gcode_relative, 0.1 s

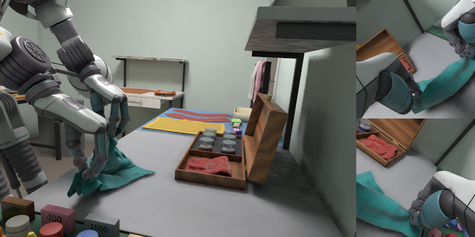R 441 -348 861, 5 0 -100, 99 -11 5, 0, tips 21 49 154, 31 65 156, 5 63 154. L 433 -160 893, 10 -4 -99, -95 30 -10, 0, tips 21 -47 154, 30 -63 155, 6 -62 154. Camera 648 -844 1096, -3 98 -22, 100 5 6

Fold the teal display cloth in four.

T1 G91 G1 X0.6 Y-1.9 Z-3.6 A0.1 B0.3 C0.0 S0.0
T2 G91 G1 X1.2 Y-1.6 Z-4.5 A0.3 B0.5 C0.0 S0.0
